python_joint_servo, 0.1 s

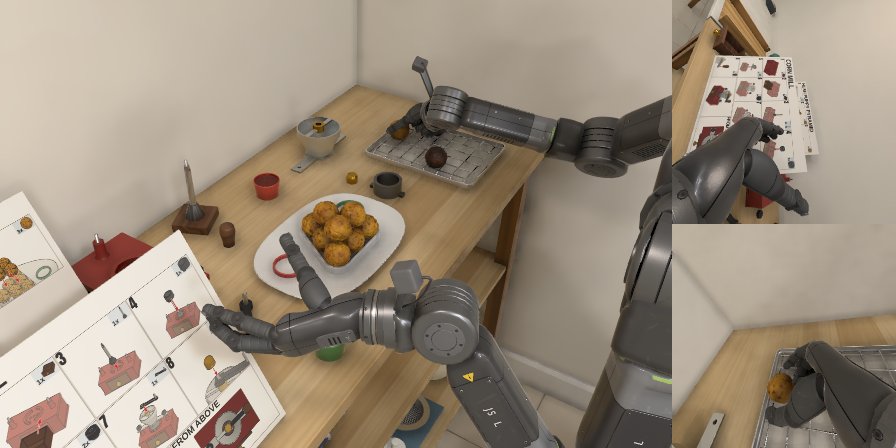R joints 40 29 -30 80 -9 -80 137, 643 -383 47, 77 0 -64, -11 -99 -13, 42, tips 15 7 124, 15 86 125, 6 43 74, -10 40 66, -21 39 59. L joints 1 13 23 143 2 -63 124, 433 386 270, 97 -20 14, -24 -90 37, 96, tips 15 12 123, 21 -106 124, 4 -106 125, -13 -107 122, -28 -104 102. Torso joints 291. Base. Camera 45 801 772, 44 -66 -61, -84 -54 -1
right.servo_j([0.689, 0.506, -0.528, 1.401, -0.156, -1.399, 2.394])
right.gripper.move(0.042)
right.move_thumb(0.015, 0.007, 0.124)
right.move_index(0.015, 0.086, 0.125)
right.move_middle(0.006, 0.043, 0.074)
right.move_ring(-0.010, 0.040, 0.066)
right.move_little(-0.021, 0.039, 0.059)
left.servo_j([0.011, 0.224, 0.396, 2.501, 0.038, -1.094, 2.167])
left.gripper.move(0.096)
left.move_thumb(0.015, 0.012, 0.123)
left.move_index(0.021, -0.106, 0.124)
left.move_middle(0.004, -0.106, 0.125)
left.move_ring(-0.013, -0.107, 0.122)
left.move_little(-0.028, -0.104, 0.102)
torso.move(0.291)
base.move(0.000, 0.000, 0.000)

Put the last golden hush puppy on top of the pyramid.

right.servo_j([0.686, 0.495, -0.531, 1.371, -0.168, -1.374, 2.405])
right.gripper.move(0.027)
right.move_thumb(0.015, 0.019, 0.124)
right.move_index(0.015, 0.073, 0.125)
right.move_ring(-0.010, 0.040, 0.065)
